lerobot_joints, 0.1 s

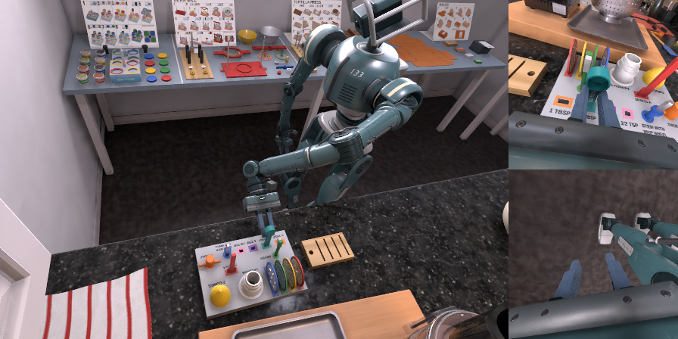R joints 2 26 -114 24 30 20 -113, 3 -335 478, -8 27 -96, -21 94 28, 40. L joints 91 18 -131 63 -123 96 133, 592 360 1000, 17 89 -42, 98 -18 1, 16. Torso joints 485. Base. Camera 922 711 1814, -37 -55 -74, -89 45 12
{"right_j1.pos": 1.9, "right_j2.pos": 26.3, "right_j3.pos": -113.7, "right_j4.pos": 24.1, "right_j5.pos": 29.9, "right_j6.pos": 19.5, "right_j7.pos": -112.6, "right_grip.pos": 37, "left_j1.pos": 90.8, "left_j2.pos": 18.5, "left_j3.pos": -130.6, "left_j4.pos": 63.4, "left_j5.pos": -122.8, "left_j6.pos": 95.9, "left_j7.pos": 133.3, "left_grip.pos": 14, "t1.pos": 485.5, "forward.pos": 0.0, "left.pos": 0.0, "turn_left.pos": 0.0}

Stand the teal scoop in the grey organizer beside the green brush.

{"right_j1.pos": 2.0, "right_j2.pos": 26.6, "right_j3.pos": -113.5, "right_j4.pos": 24.8, "right_j5.pos": 29.9, "right_j6.pos": 19.2, "right_j7.pos": -112.9, "right_grip.pos": 37, "left_j1.pos": 91.2, "left_j2.pos": 19.0, "left_j3.pos": -130.4, "left_j4.pos": 64.1, "left_j5.pos": -122.5, "left_j6.pos": 95.6, "left_j7.pos": 133.1, "left_grip.pos": 8, "t1.pos": 485.0, "forward.pos": 0.2, "left.pos": 0.0, "turn_left.pos": 0.0}
